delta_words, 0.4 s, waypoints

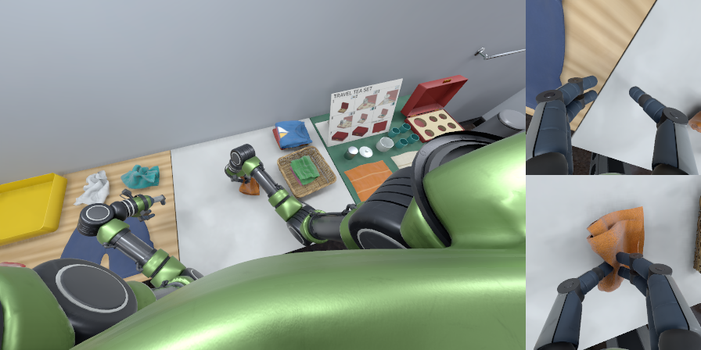R -97 823 369, 21 98 3, 97 -21 12, 3, tips 0 -8 145, 12 12 147, -12 12 147. L -448 739 203, -5 98 20, 72 -10 69, 45, tips 0 31 146, 12 -30 147, -12 -30 147. Base. Camera 1682, 0 90 44, 100 0 0

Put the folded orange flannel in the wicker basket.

R right 64 up 113 away 7 cw 17 tipleft 6 close 3t500527483i500477488m500478489 L right 0 open 1t500500500i500500500m500500500 B500500500
